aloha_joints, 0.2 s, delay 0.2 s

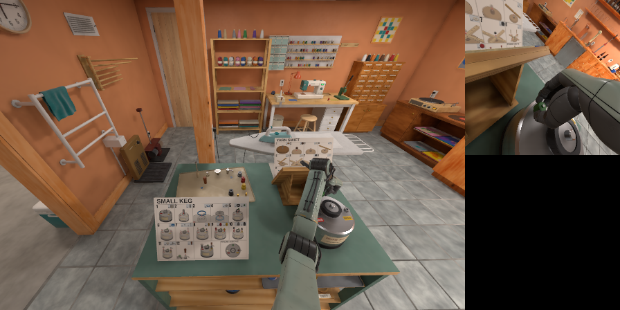R joints -27 47 68 -23 -85 36, 779 289 178, 0 0 -100, 98 -22 0, 17, tips 20 37 149, 31 73 150, 8 73 150, -13 52 68. Torso joints 634. Base. Head 57 36. Camera 78 74 830, 44 68 -59, 84 -54 0
[-0.479, 0.814, 1.192, -0.403, -1.490, 0.625, 0.15, 0.020, 0.037, 0.149, 0.031, 0.073, 0.150, 0.008, 0.073, 0.150, -0.013, 0.052, 0.068, 0.634, 0.000, 0.000, 0.000, 0.995, 0.628]

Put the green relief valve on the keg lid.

[-0.479, 0.810, 1.182, -0.404, -1.476, 0.632, 0.16, 0.020, 0.035, 0.149, 0.031, 0.073, 0.150, 0.008, 0.074, 0.150, -0.013, 0.052, 0.068, 0.634, 0.000, 0.000, 0.000, 0.993, 0.628]
